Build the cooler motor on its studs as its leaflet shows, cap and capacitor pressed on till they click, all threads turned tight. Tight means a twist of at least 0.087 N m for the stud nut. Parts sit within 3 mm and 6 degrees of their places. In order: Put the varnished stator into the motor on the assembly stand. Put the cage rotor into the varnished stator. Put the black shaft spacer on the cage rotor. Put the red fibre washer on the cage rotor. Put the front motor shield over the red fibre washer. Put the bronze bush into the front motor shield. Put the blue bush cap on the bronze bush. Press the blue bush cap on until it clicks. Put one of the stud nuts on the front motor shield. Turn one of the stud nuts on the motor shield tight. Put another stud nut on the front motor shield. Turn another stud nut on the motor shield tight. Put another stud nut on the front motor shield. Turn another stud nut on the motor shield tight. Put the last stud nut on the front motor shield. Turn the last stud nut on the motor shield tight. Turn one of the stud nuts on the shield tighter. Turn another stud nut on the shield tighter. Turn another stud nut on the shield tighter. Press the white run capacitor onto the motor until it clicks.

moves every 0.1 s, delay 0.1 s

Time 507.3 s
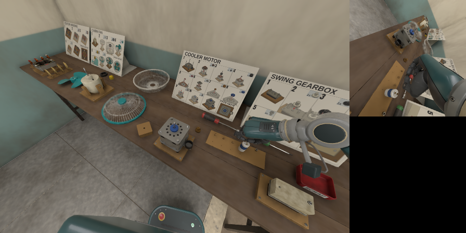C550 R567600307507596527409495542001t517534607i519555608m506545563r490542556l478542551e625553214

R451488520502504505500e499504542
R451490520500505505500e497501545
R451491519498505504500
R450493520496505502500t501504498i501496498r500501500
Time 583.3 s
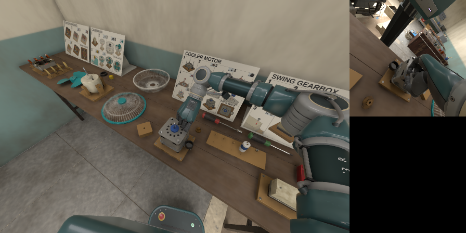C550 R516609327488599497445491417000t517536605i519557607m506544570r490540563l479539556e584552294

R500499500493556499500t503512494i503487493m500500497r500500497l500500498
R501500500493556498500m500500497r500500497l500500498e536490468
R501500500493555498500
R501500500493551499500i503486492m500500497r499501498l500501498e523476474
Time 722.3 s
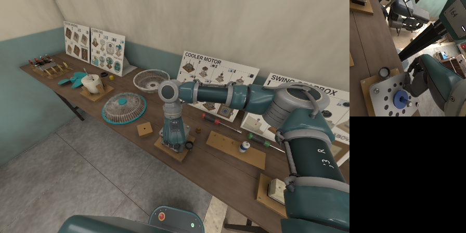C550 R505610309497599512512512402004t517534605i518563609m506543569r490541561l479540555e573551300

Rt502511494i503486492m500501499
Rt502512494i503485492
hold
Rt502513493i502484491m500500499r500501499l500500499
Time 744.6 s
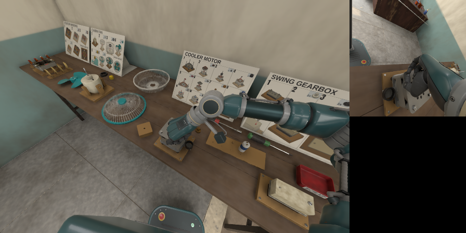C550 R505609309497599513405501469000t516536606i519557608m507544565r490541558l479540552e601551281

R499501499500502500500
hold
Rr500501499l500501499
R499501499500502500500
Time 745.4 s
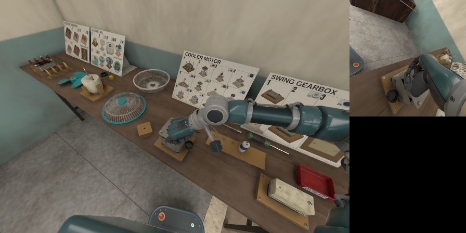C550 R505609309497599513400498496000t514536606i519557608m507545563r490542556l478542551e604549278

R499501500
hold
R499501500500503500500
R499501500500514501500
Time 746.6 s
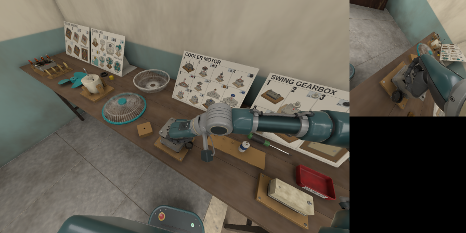C550 R505610309497599513403494523000t513536606i519557608m507545563r490543556l478542551e606548276

R500502500499514501500t511524482i505477482
R500502500499525503500
R500502501500520503500
hold
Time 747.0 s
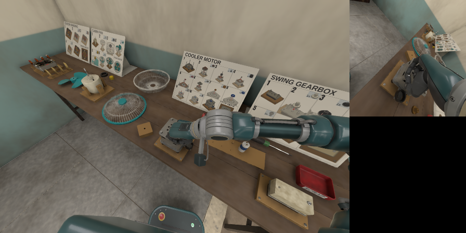C550 R505610309497599513410492543000t514536606i519557608m507545563r490543556l478542551e607550275

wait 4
Rt510524482i505478483
hold
hold
Rt505514492i502487493
Rt499500500i500499500
Rt499499500i500501500
Rt498498500i499502500
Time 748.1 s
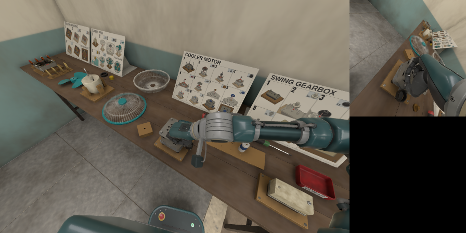C550 R505610309497599513411491546000t516536607i520557608m507545563r490543556l478542551e607552275

Rt499497500i499503500
Rt499496500i499503500
Rt499494501i499505500
R499500499
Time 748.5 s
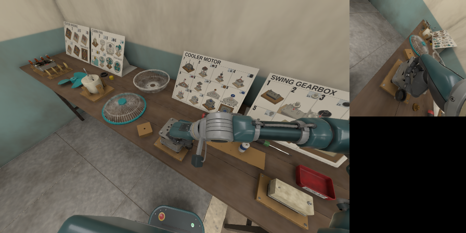C550 R505610310497599513412491546003t515534606i518559608m507545563r490543556l478542551e607552275

Rt500495501i500504500
Ri501500500
hold
hold
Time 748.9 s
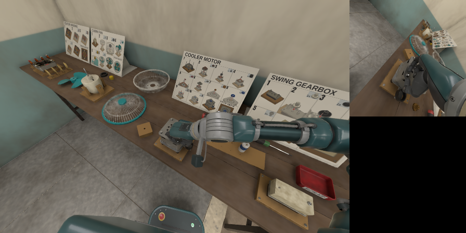C550 R505610310497599513412491546011t514528606i519563608m507545563r490543556l478542551e607552275

Ri500499500
Rt500500501
Rt500501500
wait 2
R499501499500486498500t501501499
R499501499500472496500
R499500501501467495500t503500500i499500500m500499509r500497508l501498506e491477508
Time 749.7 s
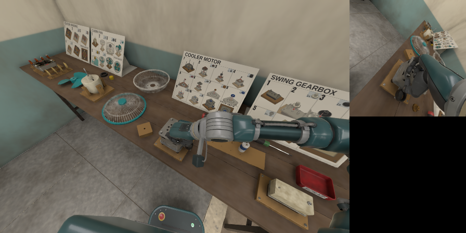C550 R505610309497599513408493539009t514529606i519562607m507545563r490543556l478542551e607550275

R498500501502466496500t503503500i500497499m500499510r500497509l501497508
R498500500502465496500t502507498i500494497m500499505r500499505l501498505e492510510
R498500499501461496500t501509497i501492497m500500497r500501498l500501499
R498499499501460496500t500499501i499503502m499500502r500500502l500500502
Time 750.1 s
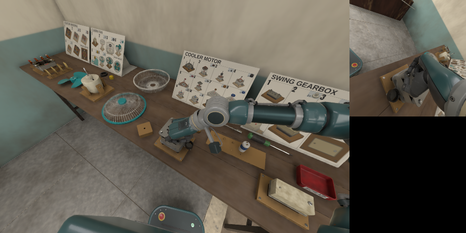C550 R505610310498599514400499491004t518533605i519559606m507544572r490540564l479539557e603546279

R498499499501472497500i499505503m499500502r500500502
Rt500495502i499506502m500500502
Rt500498501m500500502r500500502
hold
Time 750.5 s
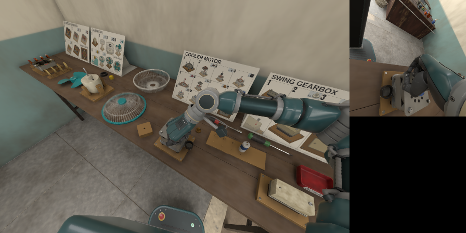C550 R505610309497599513412503453005t518532606i518562607m506544572r490541565l479539559e599550283

Rm500500502
hold
hold
R499501500i500500501
hold
Ri500499501
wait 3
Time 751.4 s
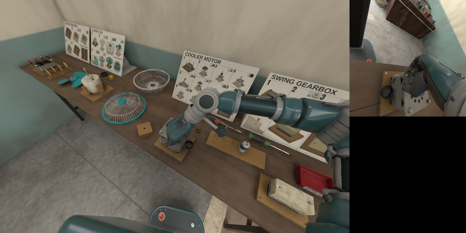C550 R505610310497599513412503453007t518531606i518563608m506543574r490541566l479539559e598550284

Rt500503500i500496500
Rt500505500i501495500
hold
Rt499500500i501495500
Rt500497500i500496501
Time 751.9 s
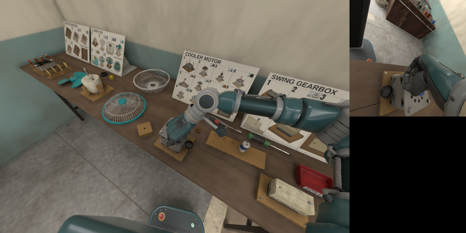C550 R505610310497599513412503453001t518535607i519559607m506543574r490541566l479539559e598550284

Rt500502498i500496498r500500499
Rt502513493i502488493m500500497r500500497l500500498
Rt503522486i504482486l501500497
Rt503522485i505480485m500500497r500500497
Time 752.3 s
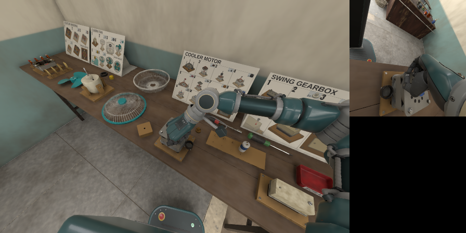C550 R505610310497599513412503453000t518535606i519557607m506543572r490541564l478539558e598550284

Rt503524484i505478484m500500497r500500497l501501497
Rm500500497r500500497
Rm500500497r500500497l500500498
Ri505477483m500500497r500500497l500500498
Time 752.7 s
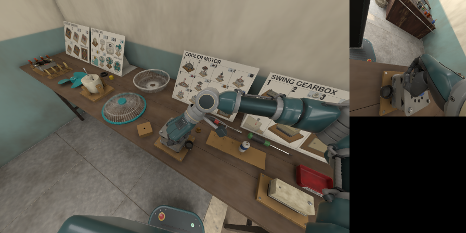C550 R505610310497599513412503454000t518536606i519557608m506544569r490541561l479540555e598550284

R499501499500502500500
R499502499499513501500m500500497r500501497l500501498e506496494
R499502498499521502500
R499501498500516502500
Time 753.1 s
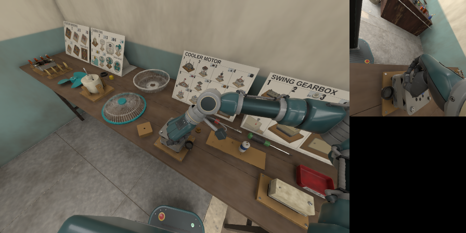C550 R505610309497599513406502465000t517536606i519556608m507544565r490541558l479540552e599549283

Rm500501498r499501499l500501499
hold
hold
hold
R499502499499513501500
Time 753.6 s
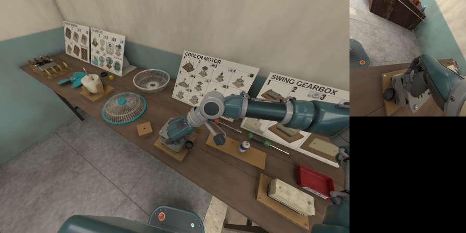C550 R505610309497599513404501474000t516536606i519556608m507545563r490542556l478542551e602548281

R499502499499523503500
R499502499500518502500
R499501500500507501500
hold
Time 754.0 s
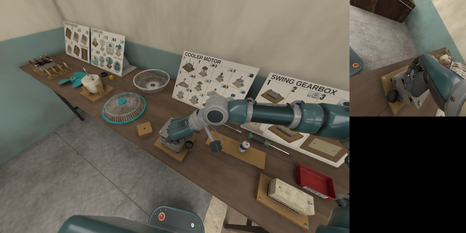C550 R505610310497599513400498495000t514536606i519556608m507545563r490542556l478542551e604546278

hold
R499502500500513501500e503492496
R499502500499524502500
R499502500499518502500t508524483r500501499
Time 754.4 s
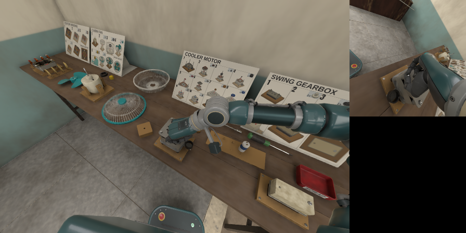C550 R505610309497599513400497502000t514536606i519556608m507545563r490542556l478542551e604545278

hold
R499502500500502500500
hold
hold
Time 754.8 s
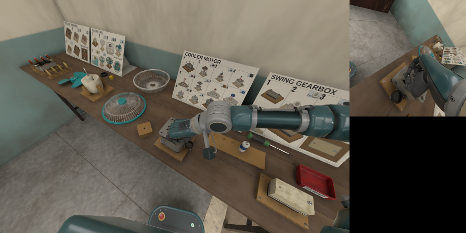C550 R505609310497599513402495518000t512536606i519556608m507545563r490543556l478542551e605543277

hold
hold
Rt511524482
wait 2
Rt506513492i502488492
Rt499500500i500499500
Rt499499500i500501500
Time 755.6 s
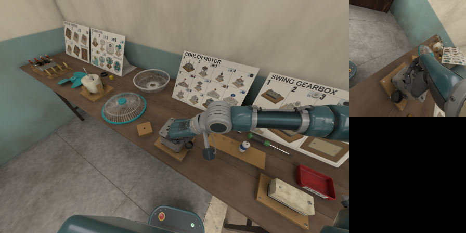C550 R505609309497599513402495518000t514535606i519556608m507545563r490543556l478542551e605543277

Rt499498500i500502500
R499501500t500498500i500503500
Rt500497500i500503500
Rt500495501i500505501
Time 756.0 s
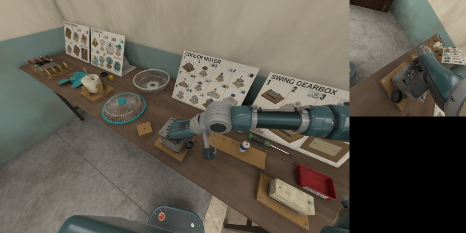C550 R505610309497599513402495518003t513534606i519558607m507545563r490543556l478542551e605543276

Rt500495500i500505501
hold
Ri500503501
Rt505499500i499500500m500499511r500498510l501497509
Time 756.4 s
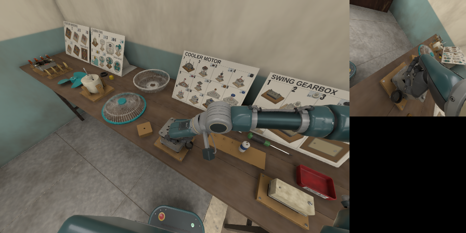C550 R505610309497599513402495518010t513529606i519562607m507545563r490543556l478542551e605543276

Rt505504499i499496498m500499510r500498509l501498507
Rt505510497i501491496m500500505r500499505l501499504
Rt502514495i502487494m500500497r500500497l500501498
Rt500499501i499504502m500500502r500500502l500500502
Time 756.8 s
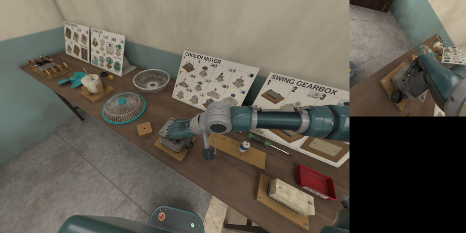C550 R505610309497599513402495518001t518534604i519557605m507544571r490541564l479539557e605543276

Ri499506503m500500502r500500502l500500502
Rt500496502i498507503r500500502l500499503
Rt500498501i499503501m500500502r500500502
Rt500499502
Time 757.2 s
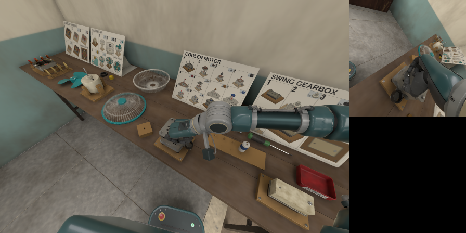C550 R505610309497599513402495518006t517531606i518562608m507544572r490541565l478539559e605543276

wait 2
R499499499t501498501
R499497499
R499492499
R499485500500498500500t500500499
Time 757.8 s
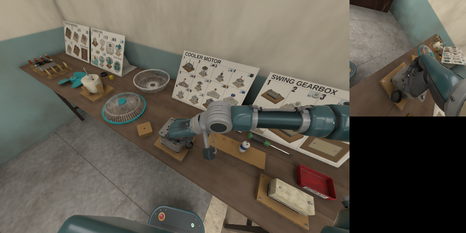C550 R505609309497599513402495518008t518530607i518563608m507543574r490540566l478539560e605543276

R499472502500491498500
R498462507500483497500
R493467522499473497500e485508518
R489480537496466497500e468521535
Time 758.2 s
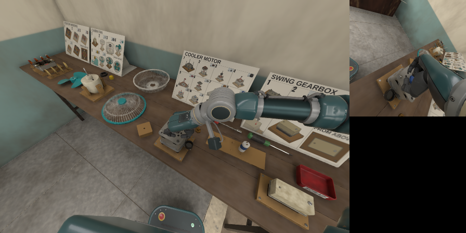C550 R505598311498599513400497506008t518530606i518563608m507543574r490540566l478539560e604539276

R487493545493464497500
R487498544491465497500
R488506537490468497500
R490513531489471498500
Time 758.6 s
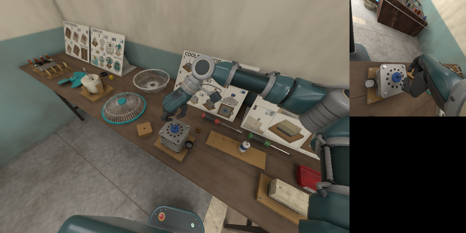C550 R501593327498600502410499457008t518530606i518563608m507543574r490540566l478539560e587547292

R492519526490474498500
R495523516494480499500e453511515
R498526505498487499500
R501520500500493499500
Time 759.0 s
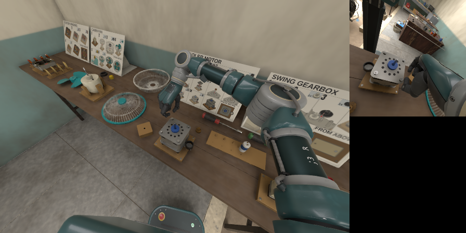C550 R498599338501599487432492427008t518530606i518563608m507543574r490540566l478539560e563552303

R501512499501496500500
R500506499
hold
R499500499500500499500
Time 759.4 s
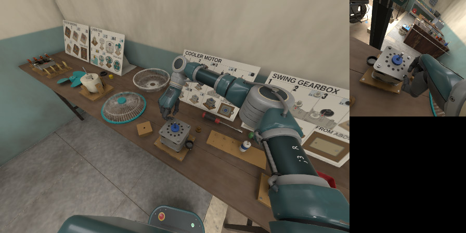C550 R498605338502599488437491423008t518530606i518563608m507543574r490540566l478539560e560555303

hold
hold
hold
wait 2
R500504499500487502500
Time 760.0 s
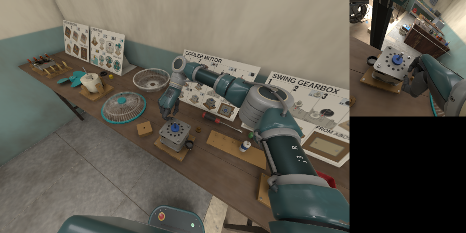C550 R499605338503599487437492423008t518530606i518563608m507543574r490540566l478539560e560554304

R500507499500476503500
R498508499499478503500
R498507499499487501500
R499504498500494500500
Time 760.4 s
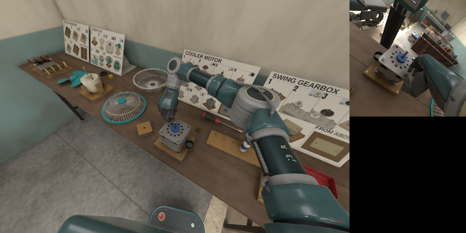C550 R499607338502599487458489410008t518530606i518563608m507543574r490540566l478539560e553556305

R500501498
hold
Rt499501500
R499500499
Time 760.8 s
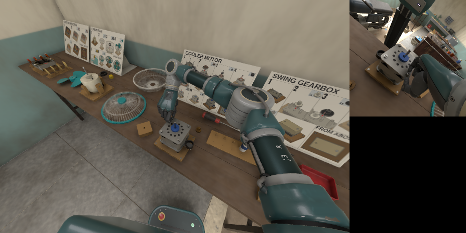C550 R499608338503599487463489408008t518530606i518563608m507543574r490540566l478539560e551557305

hold
Rt500501500
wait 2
Rt501500500i501495500
hold
Ri500495500
Ri501495500
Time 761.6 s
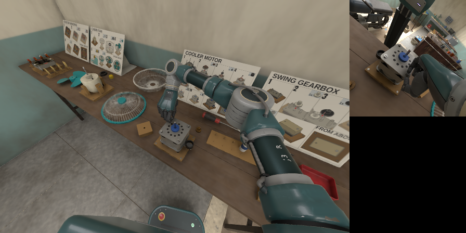C550 R499608338503599487463489408006t518530607i518559608m507543574r490540566l478539560e551557305

Rt500507497i501495497m500500499r500500499l501501499
Rt501516492i503487491m500500497r500500497l501501498
Rt502524486i504481485l501500497
Rt503526484i505478483m500500497r500500497l501500497
Rt503526483i506477482m500500497r500500497
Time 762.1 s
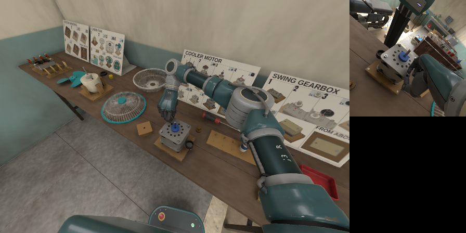C550 R499608338503599488463490408004t518532607i518558608m507543571r490540564l479539557e551557305

Rt503526483m500500497r500500497l500500498
Rm500500497r500500497l500500498
Ri506476482m500500497r500500497l500500498
Rm500500497r500501497l500501498
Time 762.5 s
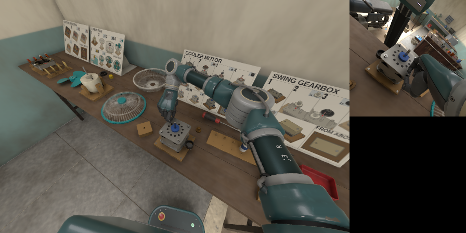C550 R499608338503599488463490408003t518532607i518559608m507543568r490540560l479539554e551557305

Rm500500497r500501497l500501498
Rl500501498
Rm500501498r500501498
Rl500501499
Rm500501499r500501499l500501499
Rr499502499
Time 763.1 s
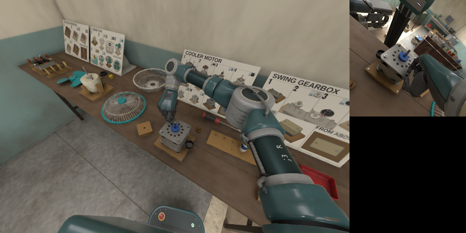C550 R499608338503599488463490408004t518532607i518558609m507545563r490542556l478541551e551557305

hold
hold
hold
hold
hold
hold
hold
hold
hold
hold
hold
hold
Rt502526482
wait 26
R499500498500513499500e510500500
R499500499500526497500
R500501499500531496500
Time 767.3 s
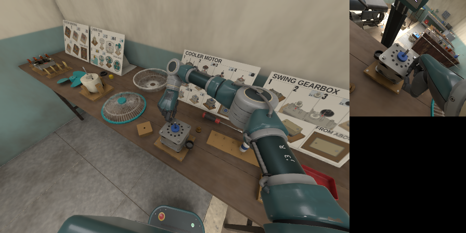C550 R499608338503599488451491413004t517533608i518559609m507545563r490543556l478542551e553557304

R500501498500529497500i506476481e531499493
R499500498500519498500
hold
Rt506521486i506477482
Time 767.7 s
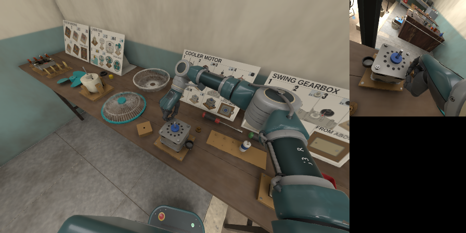C550 R499608339503599488425494434000t515538604i518557608m507545563r490543556l478542551e564555302

hold
R500501498500503500500
R500501498500514498500i506476481
R500501498500525497500
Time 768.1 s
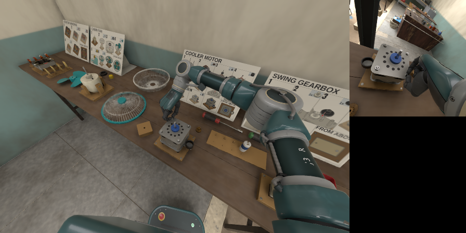C550 R499608338503599488422494437000t515538605i518557609m507545563r490543556l478542551e565556302

R500501498501530496500
R500501497501530496500e528493489
R500501497500519498500
R499501497500507499500
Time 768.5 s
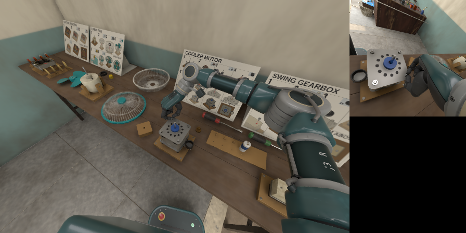C550 R499608339503599488404499473000t515538605i518556609m507545563r490543556l478542551e576554298

hold
hold
hold
hold
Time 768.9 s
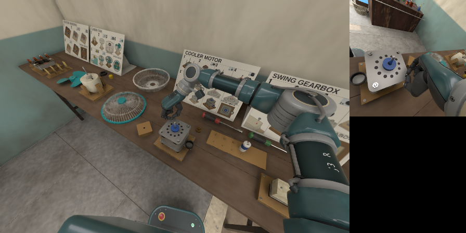C550 R499608339503599488403500476000t515538605i518556609m507545563r490543556l478542551e577553297

hold
hold
hold
hold
R500502497500513498500t506522484
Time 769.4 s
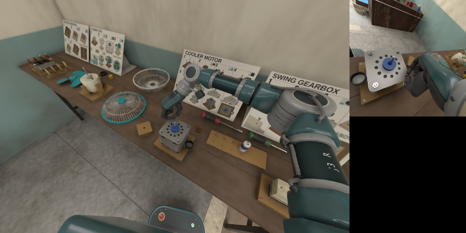C550 R499608339503599488403499475000t515538605i518556609m507545563r490543556l478542551e577553297

R500502498500526496500
R500502497501531495500e518481490
R500502497501530496500
R499502497500519498500
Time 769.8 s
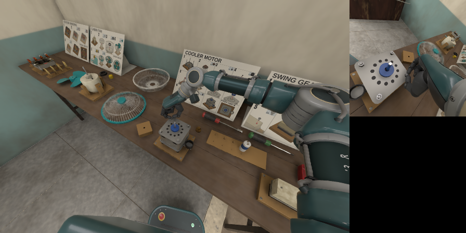C550 R499607339503599488401504510000t515537606i518556609m507545563r490543556l478542551e583548295

R499502497500507499500
hold
hold
R499502497500513497500
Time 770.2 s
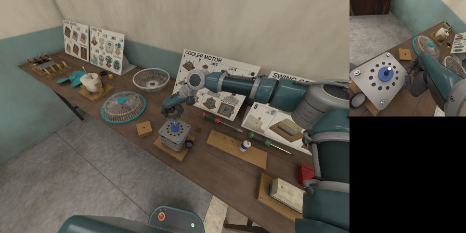C550 R499607339502599488403505522000t515537606i518556609m507545563r490543556l478542551e585544293

R500503497500526496500
R500503496501531495500e498464495
R500503496500530495500e492462497
R499503496500519497500t506523482i505477482e492475499
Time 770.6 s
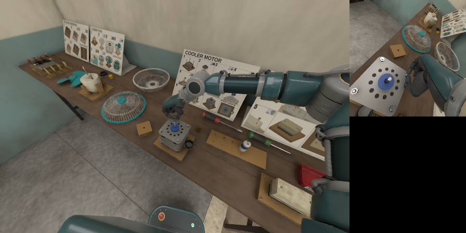C550 R499607339503599488416509554000t515537606i518556609m507545563r490543556l478542551e585536292

hold
hold
hold
hold
